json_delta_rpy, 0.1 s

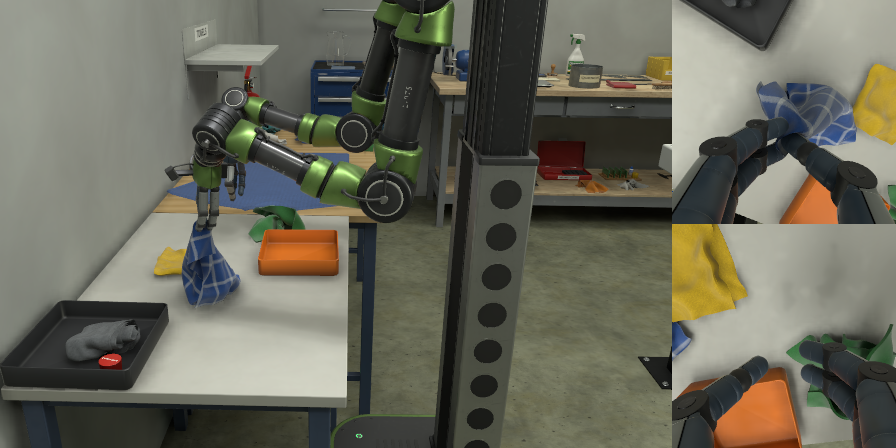R 501 -283 147, 1 0 -100, -9 -100 -1, 26, tips 0 -22 145, 12 21 147, -12 21 147. L 505 80 201, 11 0 -99, 40 -92 5, 0, tips 0 6 146, 12 -5 148, -12 -4 147. Base. Camera 221 1305 686, 0 -93 -37, -100 -1 1

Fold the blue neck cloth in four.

{"left": {"position": {"x": -8.9, "y": 0.3, "z": 1.3}, "rotation": {"roll": -0.5, "pitch": 0.6, "yaw": 0.4}}}
